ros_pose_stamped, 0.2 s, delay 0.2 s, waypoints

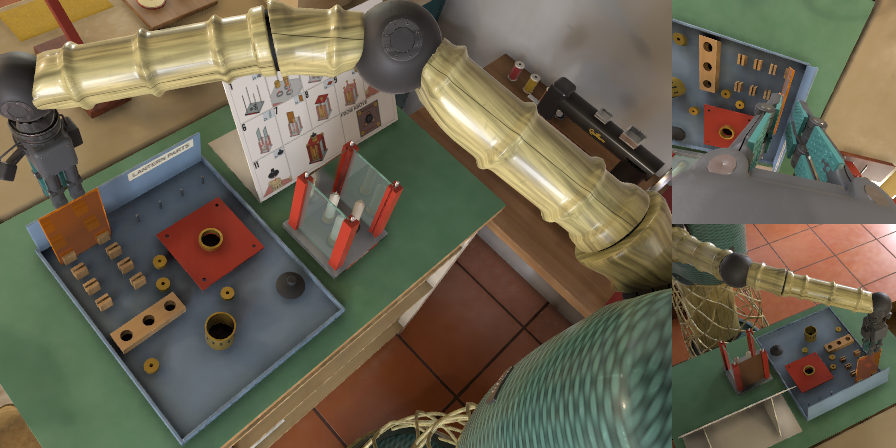R 919 150 220, 1 0 -100, 98 -19 1, 18. Base. Camera 356 394 1056, 19 -50 -85, -79 -59 17
pose: {position: {x: 0.9188, y: 0.1497, z: 0.2199}, orientation: {x: 0.770, y: 0.638, z: 0.003, w: 0.003}}
gripper: {position: 0.0180}
base: {forward: 0.0000, left: 0.0000, turn_left: 0.000}

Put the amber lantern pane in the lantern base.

pose: {position: {x: 0.9183, y: 0.1502, z: 0.2096}, orientation: {x: 0.770, y: 0.638, z: 0.003, w: 0.003}}
base: {forward: 0.0000, left: 0.0001, turn_left: -0.001}
